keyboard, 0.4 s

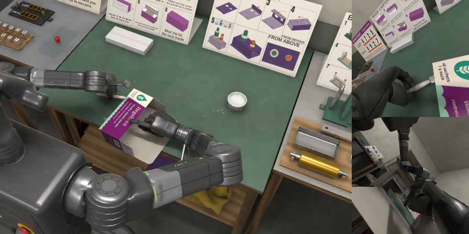R -99 1125 785, -66 55 51, -63 -78 1, 0, tips 32 78 95, 29 110 122, 5 40 64, -10 38 59, -22 37 54. L -233 1136 935, 0 100 0, -5 0 -100, 9, tips 14 -34 124, 23 -57 125, 6 -58 125, -10 -42 56, -22 -42 51. Base. Camera 1976, 1 81 59, 100 -1 0

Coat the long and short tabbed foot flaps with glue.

R> index 0 -2 0 L> a5 w3 x9
